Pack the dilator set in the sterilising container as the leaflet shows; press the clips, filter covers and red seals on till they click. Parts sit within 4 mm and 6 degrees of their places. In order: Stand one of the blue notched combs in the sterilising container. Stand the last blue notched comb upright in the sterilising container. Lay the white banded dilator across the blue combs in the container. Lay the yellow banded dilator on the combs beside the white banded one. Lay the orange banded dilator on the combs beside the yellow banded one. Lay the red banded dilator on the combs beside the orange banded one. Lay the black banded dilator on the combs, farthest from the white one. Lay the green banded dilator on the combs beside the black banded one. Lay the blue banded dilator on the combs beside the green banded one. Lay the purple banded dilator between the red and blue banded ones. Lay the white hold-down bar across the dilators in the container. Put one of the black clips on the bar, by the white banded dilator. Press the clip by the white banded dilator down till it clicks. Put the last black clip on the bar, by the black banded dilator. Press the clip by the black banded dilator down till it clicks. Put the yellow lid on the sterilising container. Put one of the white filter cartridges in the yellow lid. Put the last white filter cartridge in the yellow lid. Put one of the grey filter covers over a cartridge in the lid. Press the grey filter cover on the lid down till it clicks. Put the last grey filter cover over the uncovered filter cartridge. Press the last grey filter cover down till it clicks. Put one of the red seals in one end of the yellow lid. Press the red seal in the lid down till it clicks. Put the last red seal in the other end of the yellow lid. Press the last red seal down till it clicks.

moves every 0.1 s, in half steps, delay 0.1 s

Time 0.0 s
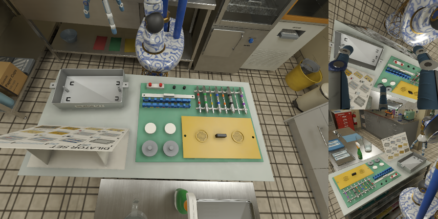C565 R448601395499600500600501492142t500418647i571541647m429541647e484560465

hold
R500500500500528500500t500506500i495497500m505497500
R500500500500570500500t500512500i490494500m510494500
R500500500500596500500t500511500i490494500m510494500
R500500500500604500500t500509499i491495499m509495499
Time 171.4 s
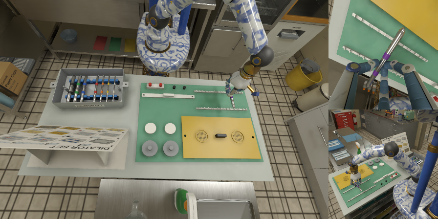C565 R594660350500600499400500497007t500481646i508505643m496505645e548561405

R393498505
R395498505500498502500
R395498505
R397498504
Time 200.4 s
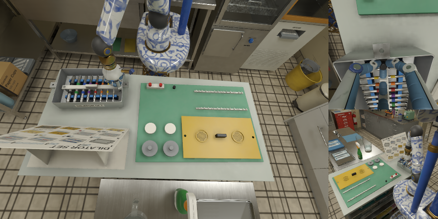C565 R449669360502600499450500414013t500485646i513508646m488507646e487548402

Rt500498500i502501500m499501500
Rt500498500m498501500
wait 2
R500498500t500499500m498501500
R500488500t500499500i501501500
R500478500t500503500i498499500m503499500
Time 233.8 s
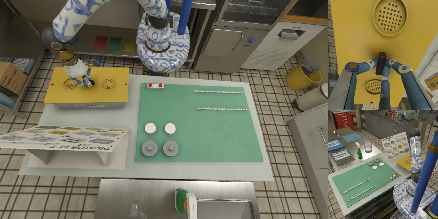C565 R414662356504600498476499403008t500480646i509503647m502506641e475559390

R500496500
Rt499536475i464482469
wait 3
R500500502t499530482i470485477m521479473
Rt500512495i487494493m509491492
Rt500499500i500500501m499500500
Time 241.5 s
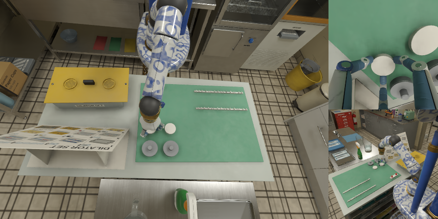C565 R495678304499600499544500410052t500466646i529517646m470517646e510571372

R498452500
R491430506
R480418512
R459418522
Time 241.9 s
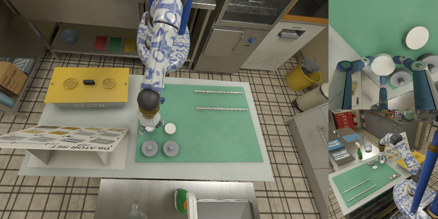C565 R493666305499600499544500410052t500466646i529517646m470517646e509566375

R438428529
R422448538502498500500
R412468544
R409484545500498502500
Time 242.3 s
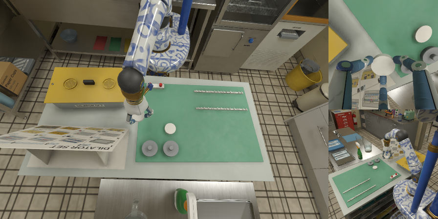C565 R479652313499600499545500411052t500466646i529517646m470517646e503558383

R409494545
R409500547
R407500547502498500500
R407500547
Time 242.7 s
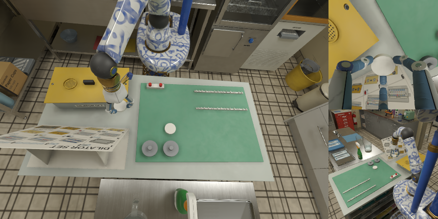C565 R458651323499600500546500411052t500466646i529517646m470517646e495555388

R407500547
R409500545e468504504
R407500545500498502500e468508502
R407500547
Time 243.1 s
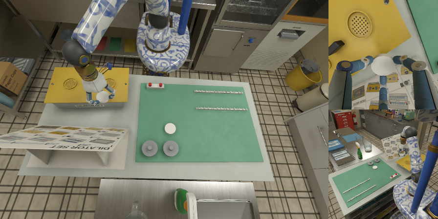C565 R437651334499600500547501412052t500466646i529517646m470517646e487555390

R407498547
R407498545500498500500
R407500545
R407504547
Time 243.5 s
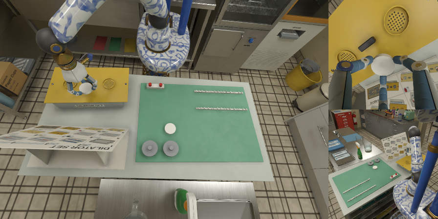C565 R416651344499600501548501412052t500466646i529517646m470517646e477557391

R409508547
R414514544500498502500
R424522538
R452530525
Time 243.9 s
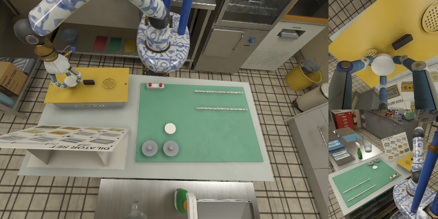C565 R396654355499600501549501413052t500466646i529517646m470517646e465563392

R478534512
R494522503
hold
hold
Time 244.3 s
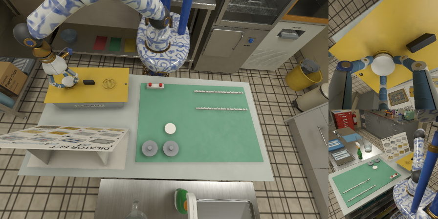C565 R392659357499600501549501413052t500466646i529517646m470517646e459567391

hold
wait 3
R500502500
R498504498
R498506498
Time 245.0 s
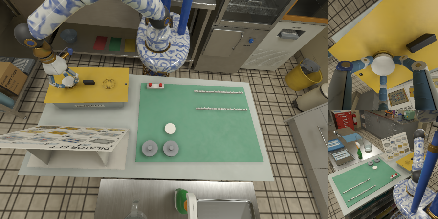C565 R392659357499600501549502413052t500466646i529517646m470517646e460566391

R500508500
R500510502
R500510500
R500508500
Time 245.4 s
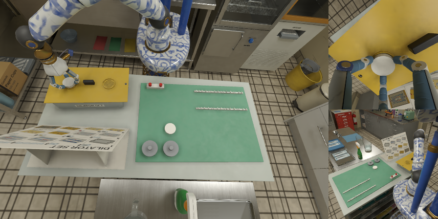C565 R391661357499600501549502413052t500466646i529517646m470517646e459567391

R500500500
Ri492495498m508495498
hold
hold
hold
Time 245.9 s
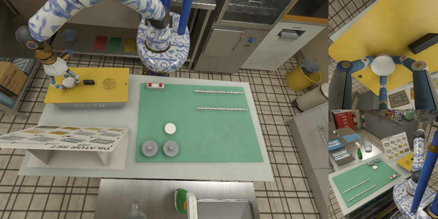C565 R391661357499600501549502413052t500466646i529517646m470517646e459567391

hold
Rt500506498i494496498m506496498
Rt500502500i498498500m502499500
Rt500499500i501500500m499500500
Rt500499500i501501500m499501500
Rt500498500i502501500m499501500
Rt500498500i502501500m498501500
Rt500496500i503502500m497502500
Ri504502500m497502500
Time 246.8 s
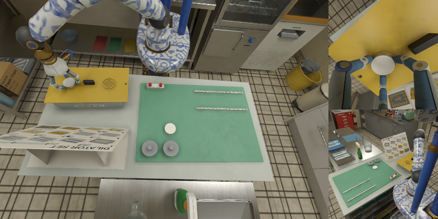C565 R391661357499600501549502413058t500462647i531518647m468518646e459567391

hold
hold
Rm499501500
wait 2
R504478497
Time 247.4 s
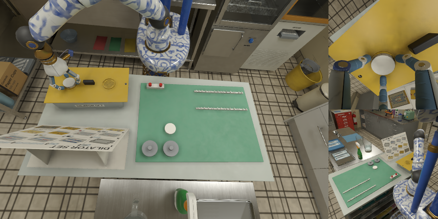C565 R391661357499600501549502413064t500460647i535520647m465520646e459567391

R513460492t500498500i502501500m498501500
R540466473
R568482451
R583490440502498500500
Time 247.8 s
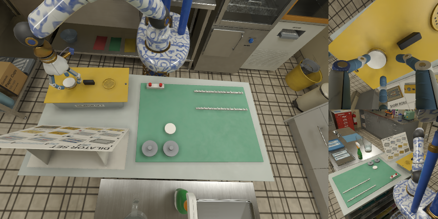C565 R398655352498600501549501413067t500458647i536521647m464521646e463564391

R587496440502496500500
R589498443500494498500
R594500447500494498500
R595500452500496500500
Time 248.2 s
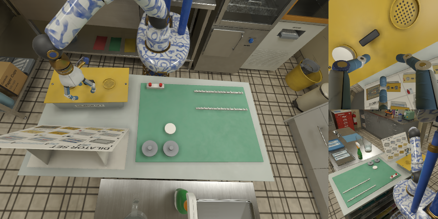C565 R417654339499600501552502415068t500458647i536521646m463521646e473561389

R598500456500496500500
R598498458500494498500
R599500462500494498500
R600500466500494498500e548492497
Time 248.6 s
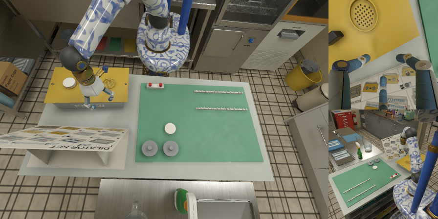C565 R439654329498600501555502417068t500458647i536521646m463521646e483558388

R601498465
R601500465500496500500
R600500468500494500500
R600500470500494500500
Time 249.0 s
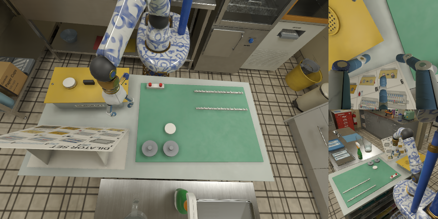C565 R462654321498600501558502419068t500458647i536521646m463521646e494556387

R605500471500494498500
R605500471500494498500
R600498470
R602500469500496500500
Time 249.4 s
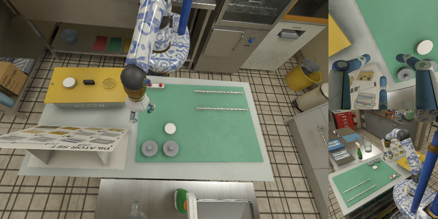C565 R485654315498600500562501421068t500458647i536521646m463521646e502557386

R603504471500494500500
R599510472498494498500
R597520472498496498500
R585538475500496498500
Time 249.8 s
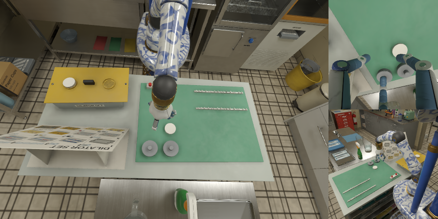C565 R507656308498600500564501424068t500458647i536521646m463521646e511560383

R567554480e537534471
R539554489e529528479
R516544497498500500500e512518486
R502524502
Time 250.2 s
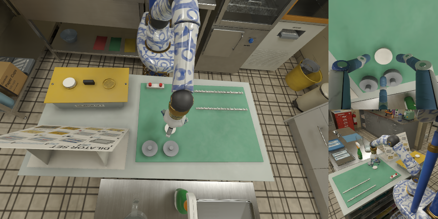C565 R520667304498600500566501424068t500458647i536521646m463521646e518567377

R498508500
hold
hold
hold
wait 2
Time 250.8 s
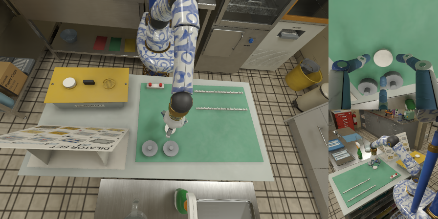C565 R520669304498600499566501425068t500458647i536521646m463521646e518568376

R500518500
R500536500
R500540498
R498534500
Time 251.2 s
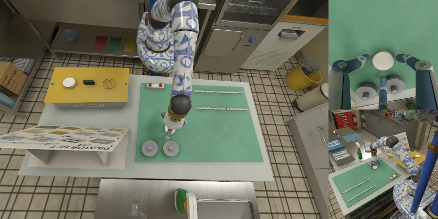C565 R520674304498600499566501425068t500458647i536521646m463521646e519569375

R498520502
hold
R500500500
Rt500503500i498499500m502499500
Rt500505500i496498500m504498500
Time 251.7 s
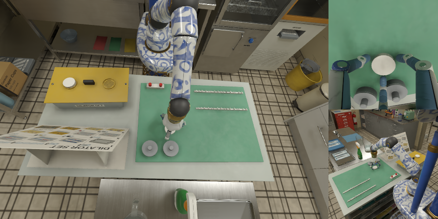C565 R520678304498600499566501425068t500458647i536521646m463521646e519571373

Rt500505500m504498500
Rt500505500i496498500m504498500
Rt500505500i496498500m504498500
Rt500505500i496498500m504498500
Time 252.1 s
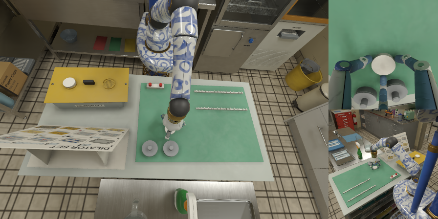C565 R520678304498600499566501425059t500463647i533519647m467519646e519571373

Rt500505500i496497500m504498500
Rt500501500i499499500m501499500
Rt500504498i494496498m505497498
Rt500508497i490494497m510494497
hold
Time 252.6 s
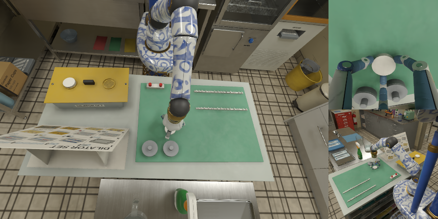C565 R520678304498600499566501425053t500467647i530518647m470517646e519571373

hold
R500478500
R498452502
R488430510
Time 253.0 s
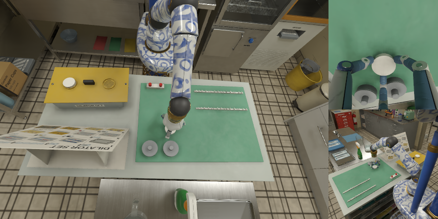C565 R520675304498600499566500425052t500467646i530518647m470517646e519570374

R473418517
R451424531502500498500
R433440545
R420460553
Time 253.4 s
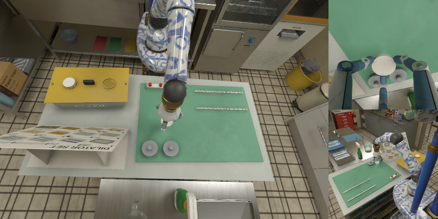C565 R512658310499600499565500424052t500467646i530518647m470517646e514561382

R415478558
R413490558502502502500
R411496559
R413500558
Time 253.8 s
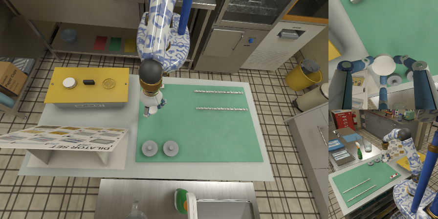C565 R492654323499600500565500424052t500467646i530518647m470517646e506552392

R413500558
R411500559500502500500
R411500559
R411500559502502502500
